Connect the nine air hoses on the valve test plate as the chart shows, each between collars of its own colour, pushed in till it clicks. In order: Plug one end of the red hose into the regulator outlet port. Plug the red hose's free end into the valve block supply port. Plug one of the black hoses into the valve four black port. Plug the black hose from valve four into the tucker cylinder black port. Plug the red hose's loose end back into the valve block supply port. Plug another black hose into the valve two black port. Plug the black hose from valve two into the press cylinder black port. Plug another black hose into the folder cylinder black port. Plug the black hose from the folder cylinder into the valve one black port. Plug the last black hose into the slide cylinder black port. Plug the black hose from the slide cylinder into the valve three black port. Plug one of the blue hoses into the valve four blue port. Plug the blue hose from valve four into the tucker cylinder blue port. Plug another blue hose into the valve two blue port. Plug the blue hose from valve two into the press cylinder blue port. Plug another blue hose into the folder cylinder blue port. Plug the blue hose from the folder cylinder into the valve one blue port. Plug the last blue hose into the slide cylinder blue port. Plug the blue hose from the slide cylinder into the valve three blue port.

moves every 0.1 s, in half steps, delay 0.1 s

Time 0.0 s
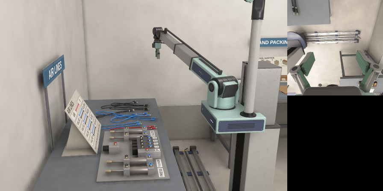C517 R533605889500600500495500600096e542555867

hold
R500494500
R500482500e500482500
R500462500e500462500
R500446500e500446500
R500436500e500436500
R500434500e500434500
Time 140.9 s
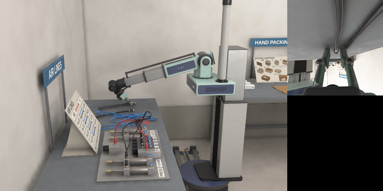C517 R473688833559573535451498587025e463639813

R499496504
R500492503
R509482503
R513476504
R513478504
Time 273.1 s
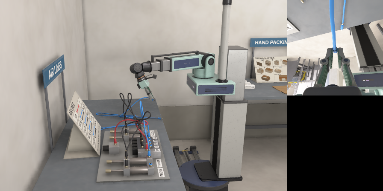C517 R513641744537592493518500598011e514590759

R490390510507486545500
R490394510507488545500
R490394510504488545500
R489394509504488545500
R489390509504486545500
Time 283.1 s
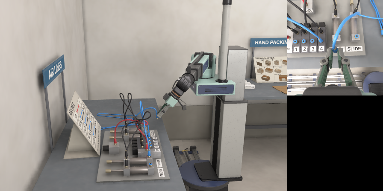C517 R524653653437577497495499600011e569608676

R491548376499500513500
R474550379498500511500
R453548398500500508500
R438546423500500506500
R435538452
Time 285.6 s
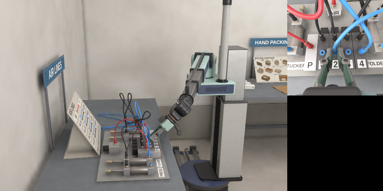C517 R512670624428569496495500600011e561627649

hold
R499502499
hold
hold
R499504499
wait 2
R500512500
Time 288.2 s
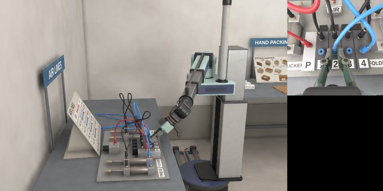C517 R511673623429570496494500600015e560629649

hold
R504498501
R521484506501500499500
R544468514500498497500
R568460539501488490500
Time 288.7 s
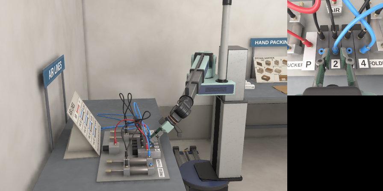C517 R513672624429570496494500600026e563627650

R578460566502478483500
R568468586504470476500
R549474593505466472500
R525480590506466470500
R507480586510466469500
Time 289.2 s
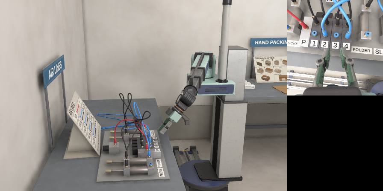C517 R527665639441580486476500597026e567615673

R495482581510466469500
R487482578513464468500
R483484580513464468500
R480488583516464471500
R481494584519464471500
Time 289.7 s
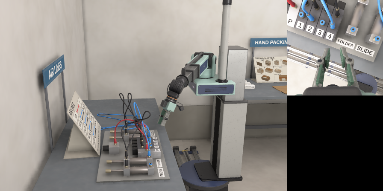C517 R525661657466592481452500588026e554606691

R480496585519464471500
R478500584520466473500
R476502584522466474500
R474502583523466475500
R473504581525464477500
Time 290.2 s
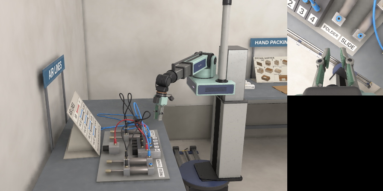C517 R520660676491599491429500570026e539603702

R471506580526464478500
R471508580528464479500
R470512582529466481500
R470514582529466484500
R470520584531464485500
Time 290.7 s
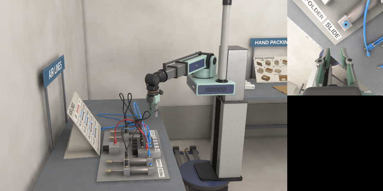C517 R514662692505600508414500552026e527604707

R469524586529464486500
R469530586531464488500
R466532583532466489500
R461532576534466491500
R455532565535468492500
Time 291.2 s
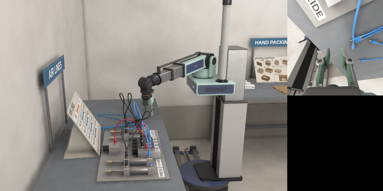C517 R506669712509593534403500525026e519613710

R449528548537472493500
R447526533535478495500
R455528524528484496500
R469532518518490498500
R485526513
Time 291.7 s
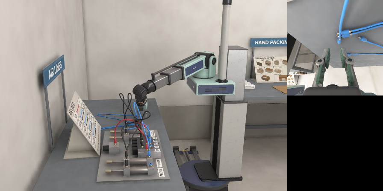C517 R497674719506584555401500510026e511623705

R493514507504498501500
hold
R500500500
hold
hold
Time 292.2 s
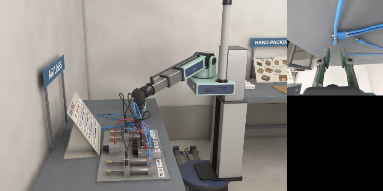C517 R495677720505582557400500509026e510625705

R501512517500502500494
R501524537500506500500
R502532551499508499500
R502532551499508499505
R501528534
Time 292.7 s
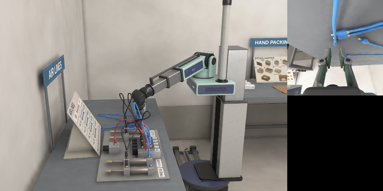C517 R496681727507582557401500512020e510629712

R501522517
R500522503
R500522497
R498522496
R498516496
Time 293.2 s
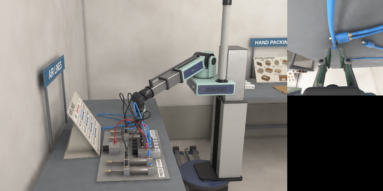C517 R496686729508582557401500513020e509633713

R500510497
hold
hold
R500500500499500501480
hold
hold
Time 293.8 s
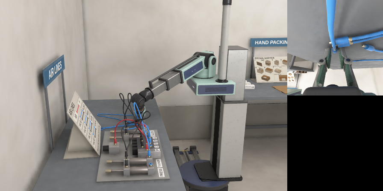C517 R496687729507582556401500513014e510634713

hold
hold
hold
R503472500
R511444500497500500500
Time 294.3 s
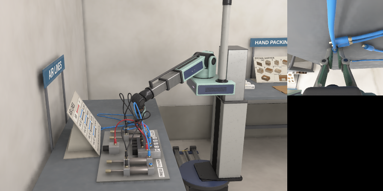C517 R496687729507583556401500513011e510633713

R534418496487500502500
R560414488475502504500
R581428472465506505500
R586444452458510507500
R578456426458516507500
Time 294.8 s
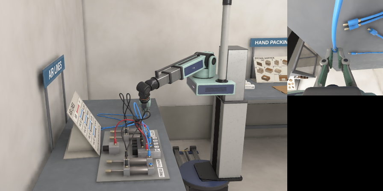C517 R508671725506591540401499516011e522615719

R565458402459522508500
R549458381462528508500
R537460370466530509500
R531466365469532509500
R530474360471532511500
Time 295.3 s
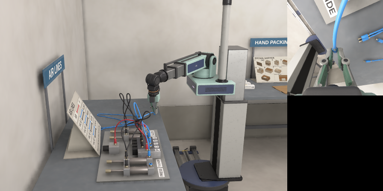C517 R519662701504599514406499534011e533604712

R531482362469532512500
R533488360469532515500
R534494362468532517500
R534498359469532518500
R533500360471530519500
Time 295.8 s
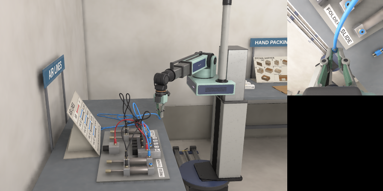C517 R526659672494599492417499556011e544601697

R531502359474530519500
R526500359475530521500
R521500358478530520500
R516496358479530519500
R511496360481530520500
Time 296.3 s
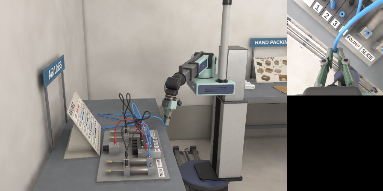C517 R532659642476595479432499573011e556604677

R506494360482530519500
R500494360484530520500
R494492360485528522500
R489494360487528523500
R482496362488528522500
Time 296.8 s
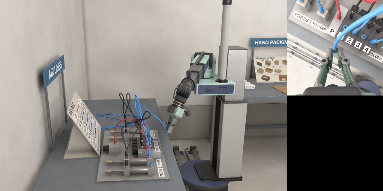C517 R532657609455586475451500587011e564607650

R476498362488528522500
R469504364491528521500
R464510367491528521500
R457522371492528523500
R451532377494526521500
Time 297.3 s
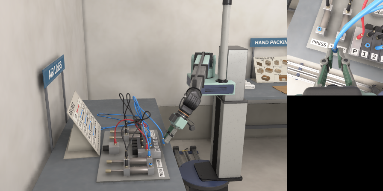C517 R524660580438576481471500596011e566613618

R442542396495522517500
R434546418496516513500
R436542448497510509500
R445530470
R466518487
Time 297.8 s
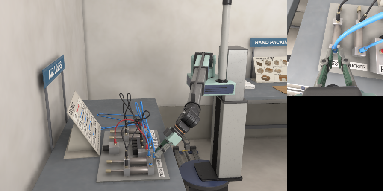C517 R512668566431571486480500598011e559624598

hold
hold
hold
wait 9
R501506499500500503500
R501510499
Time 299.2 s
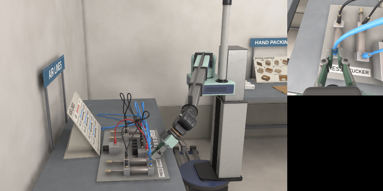C517 R511669565430570486480500598011e557625597

R501514499
R500514500
R500514500
R500514500
hold
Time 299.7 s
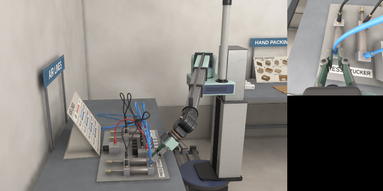C517 R511671565429569486480500598011e558628597

hold
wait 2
R500514500
R500520500
R500526500
R500526500
